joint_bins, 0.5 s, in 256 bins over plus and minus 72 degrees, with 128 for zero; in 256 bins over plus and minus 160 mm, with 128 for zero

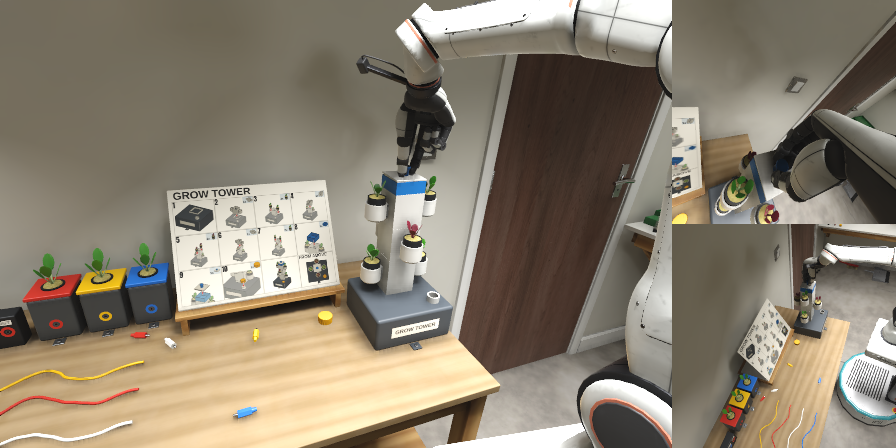R joints -16 2 90 -50 75 42, 636 87 415, 5 8 -100, 79 -61 -1, 12, tips 22 49 176, 33 82 178, 8 81 177, -15 61 79, -31 60 72. Torso joints 506. Base. Camera -140 394 616, 90 -17 -39, -17 -98 3

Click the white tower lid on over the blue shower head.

128 128 131 128 125 131 0 126 127 128 129 129 128 128 127 127 128 128 128 128 128 128 128 128 128 128
